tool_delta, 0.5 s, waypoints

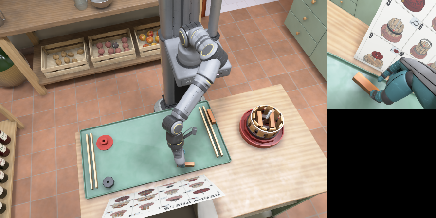R 27 1060 384, 15 97 20, -2 21 -98, 12, tips 12 22 104, 13 57 106, 6 36 62. Base. Camera 1128, -5 85 52, 100 5 0

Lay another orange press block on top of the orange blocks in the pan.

R493504509500500503503t500497500i500502500m500500499 B500500500
